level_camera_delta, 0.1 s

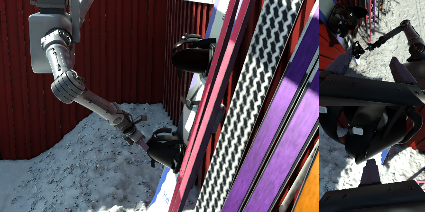R -43 709 1730, 53 77 36, 57 0 -83, 0. L -119 -23 1982, 16 75 -64, -95 -5 -29, 94. Camera 1790, 1 28 96, 100 -3 0

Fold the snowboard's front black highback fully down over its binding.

R495481465501500500500 L500500500
